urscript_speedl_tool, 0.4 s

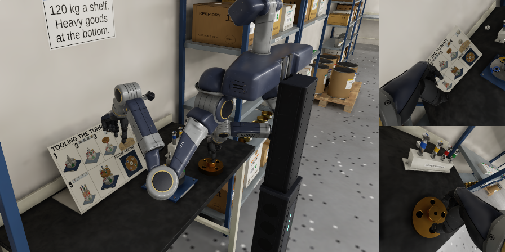R 130 818 1350, 0 100 0, -16 0 99, 44, tips 15 6 124, 15 87 125, 7 43 74, -10 40 66, -21 39 60. L -245 551 1030, 0 100 0, 64 0 -77, 24, tips 15 -19 125, 15 -74 125, 6 -43 74, -10 -40 66, -21 -39 60. Base. Camera 892, 1 44 90, 100 -2 0

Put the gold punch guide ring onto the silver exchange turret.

speedl(in_tool([0.002, -0.003, 0.042, -0.01, -0.01, 0.00]), a=5) # right
rq_move(168) # right
set_thumb([0.000, 0.013, 0.000]) # right
set_index([0.000, -0.018, 0.000]) # right
set_middle([0.000, 0.000, 0.000]) # right
set_ring([0.000, 0.000, 0.000]) # right
set_little([0.000, 0.000, 0.000]) # right
speedl(in_tool([0.000, 0.000, 0.000, 0.00, 0.00, 0.00]), a=5) # left
rq_move(191) # left
set_thumb([0.000, 0.000, 0.000]) # left
set_index([0.000, 0.000, 0.000]) # left
set_middle([0.000, 0.000, 0.000]) # left
set_ring([0.000, 0.000, 0.000]) # left
set_little([0.000, 0.000, 0.000]) # left
set_base([0.000, 0.000, 0.000])
